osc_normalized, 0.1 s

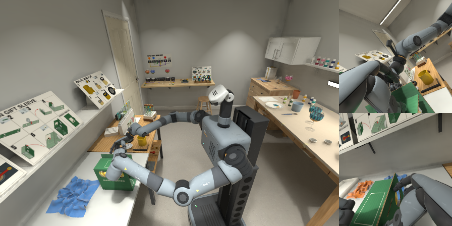R 723 -171 221, 21 79 -57, 94 -33 -10, 53, tips 16 -1 124, 28 93 125, 6 44 75, -13 40 67. L 664 -108 248, 2 -59 -81, -4 81 -59, 30, tips 17 -14 124, 26 -77 125, 6 -43 75, -13 -40 67. Base. Camera 445 624 924, -12 -87 -48, -98 17 -6

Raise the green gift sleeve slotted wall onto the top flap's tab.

[0.009, 0.024, 0.005, 0.000, 0.000, 0.000, 0.12, 0.000, 0.032, 0.006, 0.000, -0.031, 0.006, 0.000, -0.001, -0.016, 0.000, 0.000, -0.013, 0.000, 0.000, 0.000, 0.000, 0.000, 0.000, 0.35, 0.000, 0.000, 0.000, 0.000, 0.000, 0.000, 0.000, 0.000, 0.000, 0.000, 0.000, 0.000, 0.000, 0.000, 0.000]
